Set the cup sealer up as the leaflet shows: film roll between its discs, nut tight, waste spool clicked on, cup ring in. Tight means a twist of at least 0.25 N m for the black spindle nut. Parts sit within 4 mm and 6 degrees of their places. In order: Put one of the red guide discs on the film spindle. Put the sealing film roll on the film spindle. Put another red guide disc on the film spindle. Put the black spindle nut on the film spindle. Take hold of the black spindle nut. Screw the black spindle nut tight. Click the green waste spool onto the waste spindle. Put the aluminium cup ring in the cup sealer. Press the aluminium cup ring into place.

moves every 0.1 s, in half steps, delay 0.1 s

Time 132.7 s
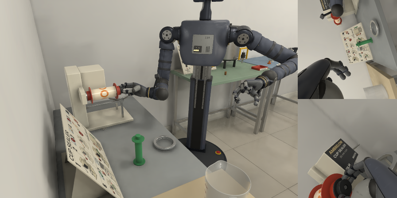C524 R461598512409500458458497591028t514524624i524567625m506568625r490543556l478542551e520617586 L609596461469535412595512471058t515490624i524417625m507417625r490460566l479461559e710571543

R500498500474500488500t500498500i500502500m500502500
R500498500492500495500t500498500i500503500m500503500
Rt500497500i500504500m500503500
Rt501493500i500508500m500508500r500498502l500499502
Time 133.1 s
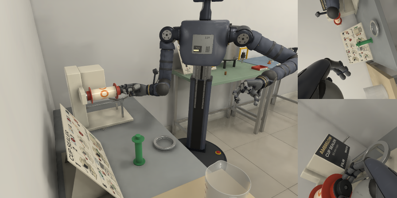C524 R461598512409500458459515590034t514522624i524570625m506571625r490543556l478542551e524617583 L609596462469535412595512471058t515490624i524417625m507417625r490460566l479461559e710571543

R500502500500500500500t501495500m500508500r500499504l500499503
Ri499504500m500505500r500497505l501498506
Rm500501500r500499506l500499504
R500500500508500504500m500499500l500500503
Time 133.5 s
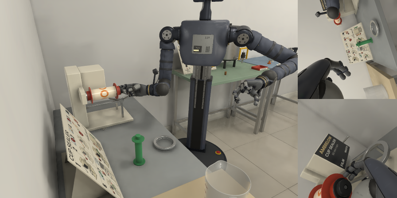C524 R461598512409500458459515590046t515517624i524577625m506578626r490540561l478540555e524617583 L609596462469535412595512471058t515490624i524417625m507417625r490460566l479461559e710571543

R500500500520500510500r500501503l500500502
R498500501544500520500r500500502
R498498501569500532500r500500502e456498531
R500500500586500539500l501500501
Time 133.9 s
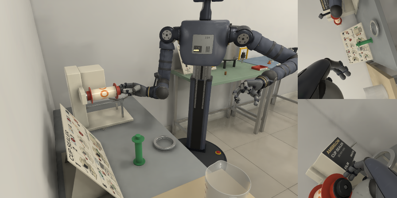C524 R461598512409500458458488590046t515516624i524577626m506577625r490540565l478540558e521617585 L609596462469535412595512471058t515490624i524417625m507417625r490460566l479461559e710571543

R498500501594500543500
R500500500595500544500l500499501
R500500500595498544500l500499501
R500502500595498544500
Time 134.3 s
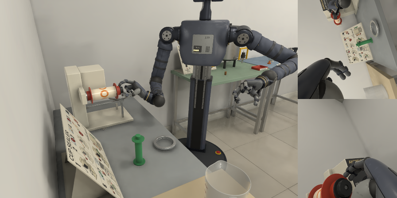C524 R461598512409500458471428563046t515516624i524577626m506577625r490540566l479540559e509616596 L609596462469535412595512471058t515490624i524417625m507417625r490460566l479461559e710570543

R499500503595500546500
R499500503595500546500
R500500500595500544500
R500500500595500544500
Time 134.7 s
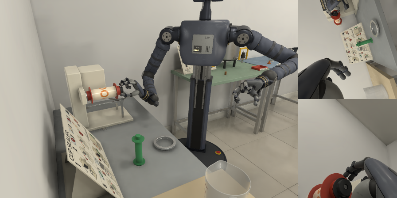C524 R461598512409500458506401488046t515516624i524577626m506577625r490540566l479539560e496609613 L609596462469535412595512471058t515490624i524417625m507417625r490460566l479461559e710570543

R500498500597500544500
R500498500594500543500e440434558
R500498500592498543500e437430542
R500500500590498542500e427420522
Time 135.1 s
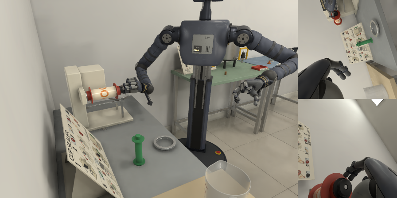C524 R461598512409500458533440427046t515516624i524577626m506577625r490540566l479539560e483597627 L609596462469535412595512471058t515490624i524417625m507417625r490460566l479461559e710570543

R500500500589500540500e423414498
R500500500590500542500
R500500500592500543500
R500500500597500544500
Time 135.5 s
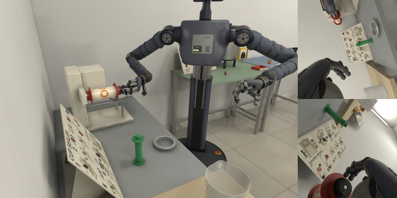C524 R461598512409500458542501409046t515516624i524577626m506577625r490540566l479539560e467579627 L609596462469535412595512471058t515490624i524417625m507417625r490460566l479461559e710570543

R500500500599502543500
R498502501599502543500
R500502500599500543500
R502502499596500542500
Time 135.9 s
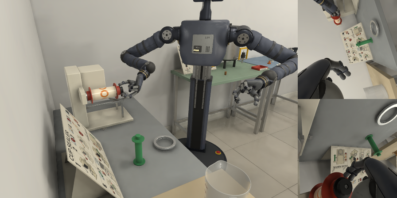C524 R461598512409499458528573437046t515516624i524577626m506577625r490540566l479539560e459573613 L609596462469535412595512471058t515490624i524417625m507417625r490460566l479461559e710571543

R502500499591500539500
R502500499581500535500t500505500i500495500m500495500
R502500499558502526500
R500500500533502516500t500505500i500495500m500495500
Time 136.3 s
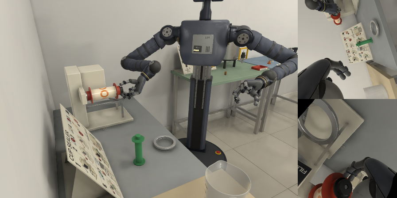C524 R461597512410500457501600499044t515517624i524576626m506576626r490540566l479539560e461579593 L609596461469535412595512471058t515490624i524417625m507417625r490460566l479461559e710571543

R500502500515502507500t500504500i500495500m500499500
Rt500503500i500495500
Rt500504500i500494500
Rt500502499i500498499m500498499
R500500500495500498500t501509498i499495498m500494498r500500498l500500498
